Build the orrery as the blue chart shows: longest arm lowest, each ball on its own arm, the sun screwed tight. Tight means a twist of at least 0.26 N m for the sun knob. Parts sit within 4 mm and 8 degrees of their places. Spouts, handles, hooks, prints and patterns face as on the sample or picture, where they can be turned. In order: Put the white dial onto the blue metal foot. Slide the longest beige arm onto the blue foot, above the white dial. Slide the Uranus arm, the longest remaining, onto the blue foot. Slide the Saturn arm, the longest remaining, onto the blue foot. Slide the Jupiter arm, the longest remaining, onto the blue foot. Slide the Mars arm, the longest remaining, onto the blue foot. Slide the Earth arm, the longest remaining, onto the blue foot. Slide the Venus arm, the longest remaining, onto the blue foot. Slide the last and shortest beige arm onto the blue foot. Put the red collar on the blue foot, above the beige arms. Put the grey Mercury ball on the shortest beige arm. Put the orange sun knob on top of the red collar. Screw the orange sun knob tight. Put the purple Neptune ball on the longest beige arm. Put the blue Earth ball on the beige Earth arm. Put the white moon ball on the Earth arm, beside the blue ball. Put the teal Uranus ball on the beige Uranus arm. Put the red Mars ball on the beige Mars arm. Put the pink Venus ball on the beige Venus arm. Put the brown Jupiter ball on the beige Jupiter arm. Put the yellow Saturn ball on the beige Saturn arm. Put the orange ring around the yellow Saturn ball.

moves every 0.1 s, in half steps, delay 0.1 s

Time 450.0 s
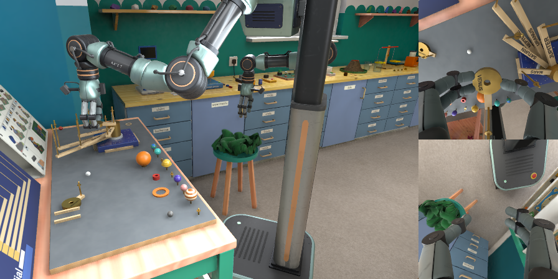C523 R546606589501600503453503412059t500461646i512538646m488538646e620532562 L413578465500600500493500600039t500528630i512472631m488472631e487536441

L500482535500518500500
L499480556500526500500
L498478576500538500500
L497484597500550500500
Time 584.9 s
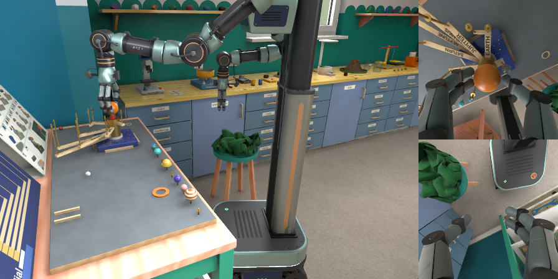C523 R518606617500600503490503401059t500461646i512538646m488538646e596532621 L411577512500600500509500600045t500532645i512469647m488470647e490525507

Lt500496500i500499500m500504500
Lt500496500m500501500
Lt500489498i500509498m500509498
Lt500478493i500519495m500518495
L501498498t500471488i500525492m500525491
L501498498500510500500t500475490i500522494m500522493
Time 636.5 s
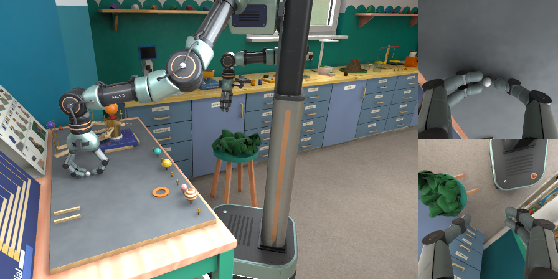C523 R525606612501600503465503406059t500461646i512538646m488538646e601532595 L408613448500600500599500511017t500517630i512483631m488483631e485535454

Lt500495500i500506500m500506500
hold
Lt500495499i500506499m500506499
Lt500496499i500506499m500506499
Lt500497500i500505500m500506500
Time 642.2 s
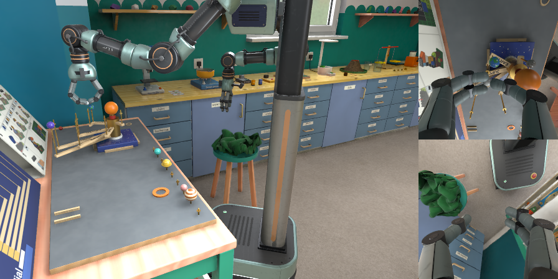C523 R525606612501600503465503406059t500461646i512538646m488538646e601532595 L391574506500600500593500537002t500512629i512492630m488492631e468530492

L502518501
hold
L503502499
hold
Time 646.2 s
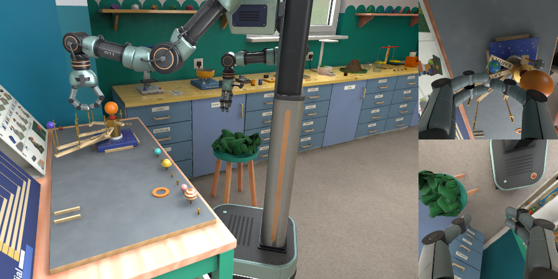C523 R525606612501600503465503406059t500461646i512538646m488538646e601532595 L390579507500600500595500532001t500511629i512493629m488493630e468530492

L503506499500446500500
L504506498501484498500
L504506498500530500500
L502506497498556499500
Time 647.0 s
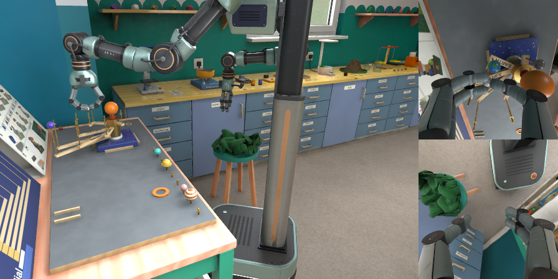C523 R525606612501600503465503406059t500461646i512538646m488538646e601532595 L390579507499600500595500532001t500511629i512493629m488493630e468530492

L503506499500442500500
L503504499500462500500
hold
hold
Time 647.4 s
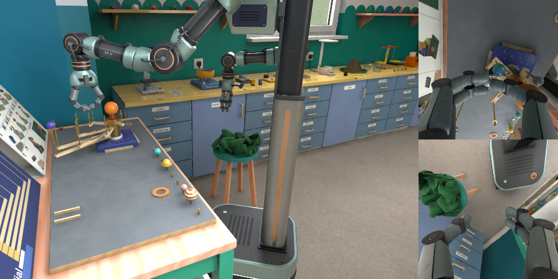C523 R525606612501600503465503406059t500461646i512538646m488538646e601532595 L390579507499600500580501560001t500511629i512493629m488493630e468530492

L504504498501498498500
hold
hold
hold
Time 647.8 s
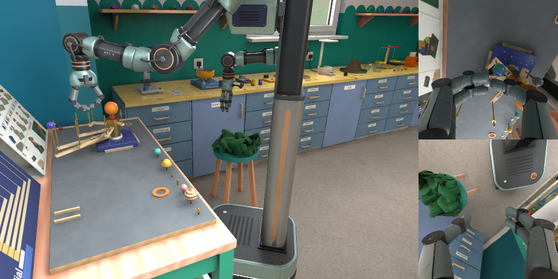C523 R525606612501600503465503406059t500461646i512538646m488538646e601532595 L390579507500600500580500560001t500511629i512493629m488493630e468530492

L504506498500504500500
L504506498500524500500
L504506498498546499500
L502506497498560499500
L502506497500558500500
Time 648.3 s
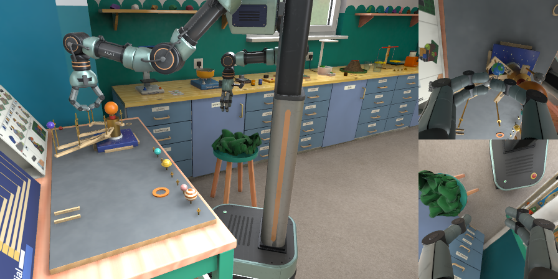C523 R525606612501600503465503406059t500461646i512538646m488538646e601532595 L390579507499600500588501548001t500511629i512493629m488493630e468530492

L504504498500524500500
L504504498500484500500
L504506498501452498500
L503506499501438498500
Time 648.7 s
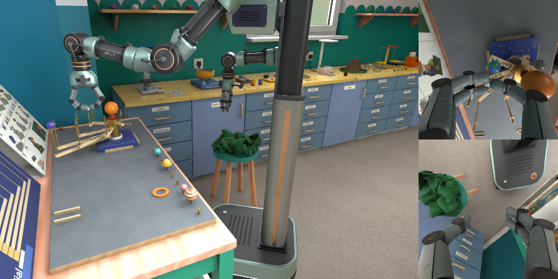C523 R525606612501600503465503406059t500461646i512538646m488538646e601532595 L390580507499600500594501535001t500511629i512493629m488493630e468530492

L503504499501442498500
L503504499500456500500
L502504497500490500500
L504504498498520499500
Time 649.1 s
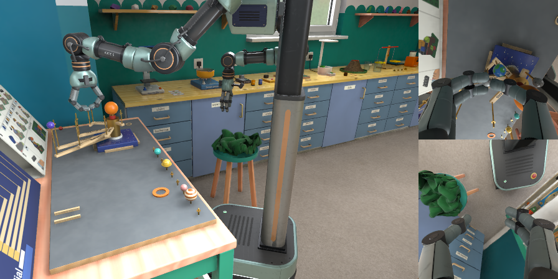C523 R525606612501600503465503406059t500461646i512538646m488538646e601532595 L390580507500600500577500563001t500511629i512493629m488493630e468530492

L504504498498548499500
L504506498500562500500
L502506497500558500500
L502504497501542498500
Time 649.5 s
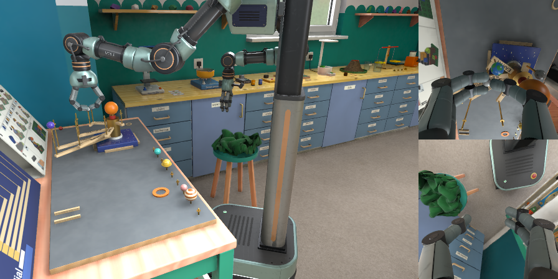C523 R525606612501600503465503406059t500461646i512538646m488538646e601532595 L390580507499600500591501541001t500511629i512493629m488493630e468530492

L504504498501512498500
L504504498500480500500
L504504498500452500500
L503504499500436500500
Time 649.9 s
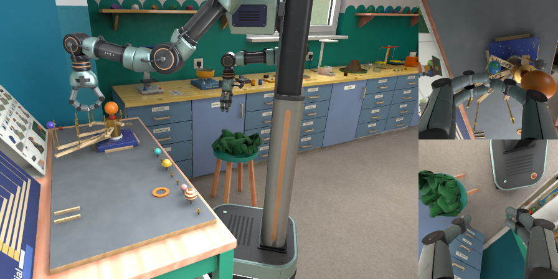C523 R525606612501600503465503406059t500461646i512538646m488538646e601532595 L390580507499600500595501530001t500511629i512493629m488493630e468530492

L503504499501442498500
L503504499500454500500
L501504498500474500500
hold
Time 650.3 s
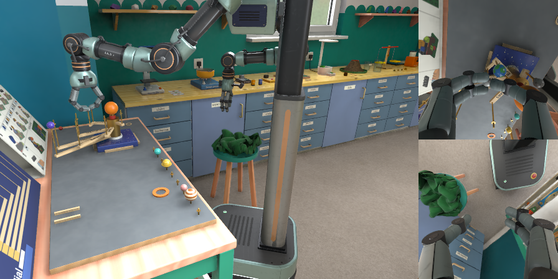C523 R525606612501600503465503406059t500461646i512538646m488538646e601532595 L390580507499600500577500564001t500511629i512493629m488493630e468530492

L504504498
hold
hold
hold
L504504498499502497500
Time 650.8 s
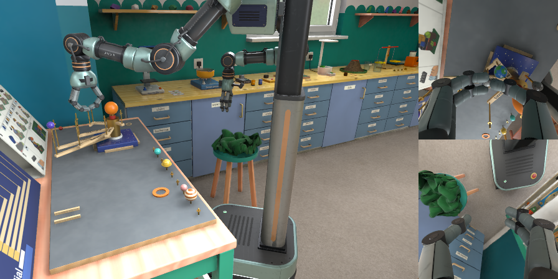C523 R525606612501600503465503406059t500461646i512538646m488538646e601532595 L390580507499600500574501567001t500511629i512493629m488493630e468531492

L504504498499514497500
L504504498500530500500
L504504498500550500500
L504504498500562500500
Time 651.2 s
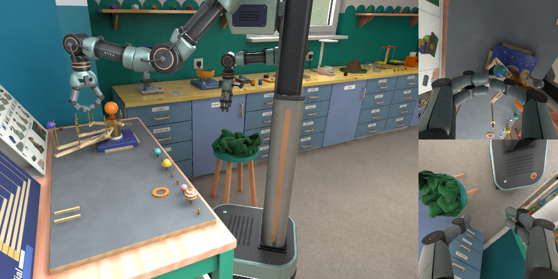C523 R525606612501600503465503406059t500461646i512538646m488538646e601532595 L390580507500600500580500559001t500511629i512493629m488493630e468530492

L502504497500558500500
L502504497500546500500
L504504498500526500500
hold
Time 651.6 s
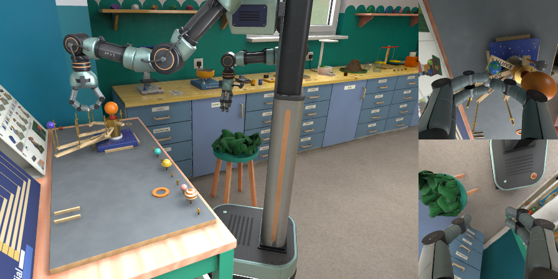C523 R525606612501600503465503406059t500461646i512538646m488538646e601532595 L390580507499600500597501525001t500511629i512493629m488493630e468531492

hold
L504504498499500497500t500494497i500505499m500504498
Lt500496498i500501500m500501499
Lt500502500i500495501m500495501
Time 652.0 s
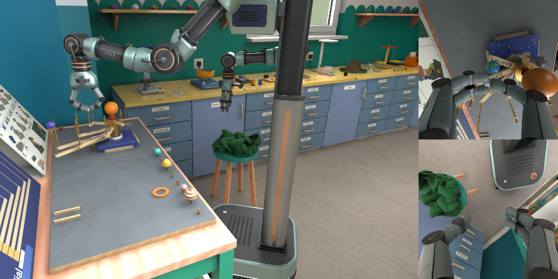C523 R525606612501600503465503406059t500461646i512538646m488538646e601532595 L390580507499600500598501521001t500511629i512493629m488493630e468530492

Lt500506501i500491501m500491501
Lt500506501i500491502m500491501
Lt500505501i500492502m500492501
Lt500502500i500497501m500497500
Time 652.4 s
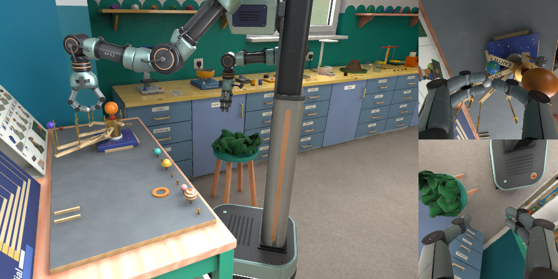C523 R525606612501600503465503406059t500461646i512538646m488538646e601532595 L391581507500600500598500521012t500515629i512487630m488486630e468530492

hold
L503496499m500501500
L503490499i500501500
L501482498
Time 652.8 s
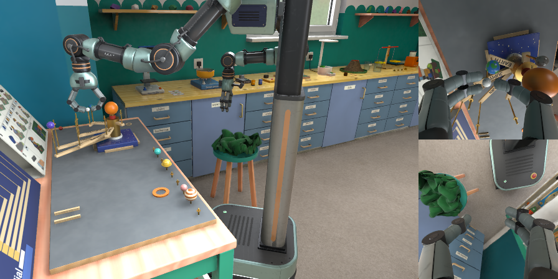C523 R525606612501600503465503406059t500461646i512538646m488538646e601532595 L391581506500600500598500521017t500517629i512483631m488484630e468531492

L500476500
L501474498
L506474494
L511476486
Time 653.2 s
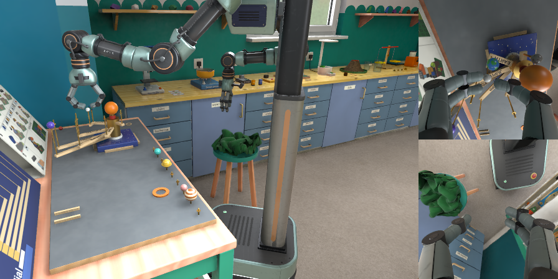C523 R525606612501600503465503406059t500461646i512538646m488538646e601532595 L391577506500600500598500521016t500517629i512484631m488484630e468530492

L525480466
L537484447500498500500t500504500i500495500m500495500
L541492441t500506500i500494500m500494500
L535496446t500505500
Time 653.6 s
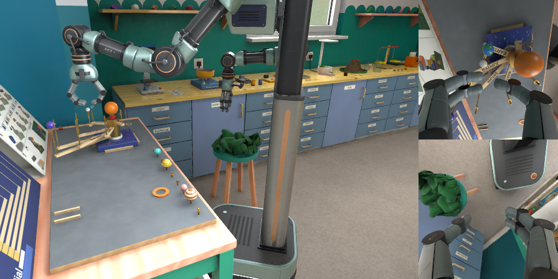C523 R525606612501600503465503406059t500461646i512538646m488538646e601532595 L395573500500600500598500522018t500518629i512484631m488483630e471533487

L526498462
L523500470
L533504462500498500500
L547506447
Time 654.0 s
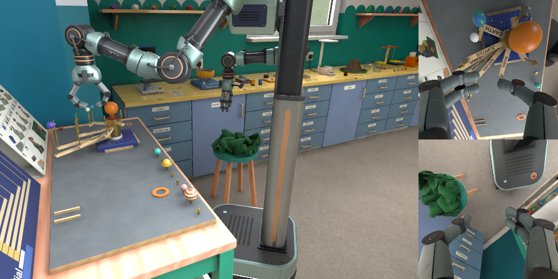C523 R525606612501600503465503406059t500461646i512538646m488538646e601532595 L401573491500600500598500522027t500523629i512479631m488478630e476536478

L569514437500496500500
L586522436
L594532450
L601538465500498500500
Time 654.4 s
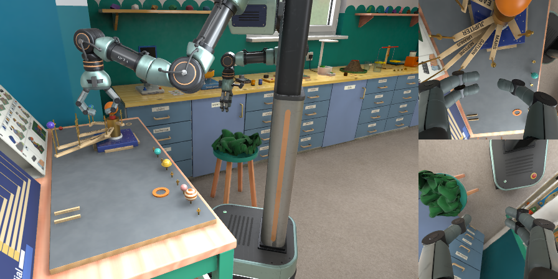C523 R525606612501600503465503406059t500461646i512538646m488538646e601532595 L413576480500600500597501524028t500523629i512478631m488478630e488540462

L604544484501496498500
L604548498501496498500
L601552510
L599552518500498500500
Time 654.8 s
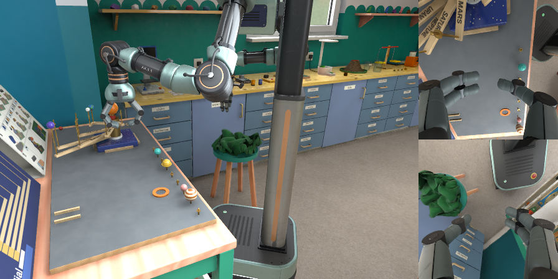C523 R525606612501600503465503406059t500461646i512538646m488538646e601532595 L436586475500600500597500526028t500523629i512478631m488478630e512541447

L591548520
L578542517500498500500
L554530514
L534520509
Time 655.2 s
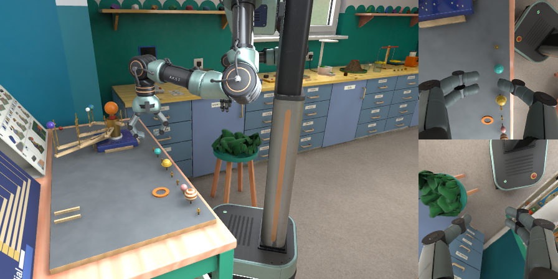C523 R525606612501600503465503406059t500461646i512538646m488538646e601532595 L452595479499600500596501527028t500523629i512478631m488478630e525541448

L516510505
L504506500
L500504500
hold
